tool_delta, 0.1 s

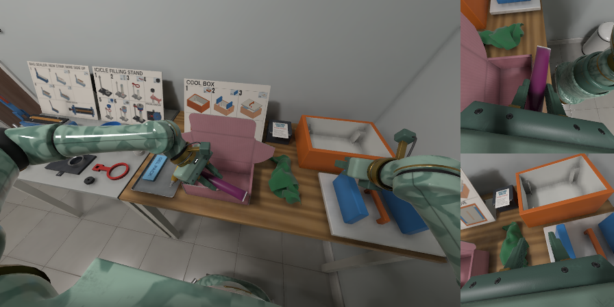R 356 371 279, 13 71 69, 98 1 -20, 45. L -47 422 254, 58 80 -12, -43 17 -89, 32. Base. Head 11 49. Camera 588, 0 75 66, 100 0 0

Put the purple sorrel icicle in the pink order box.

R500500500 L492477500505484499468 B500500500
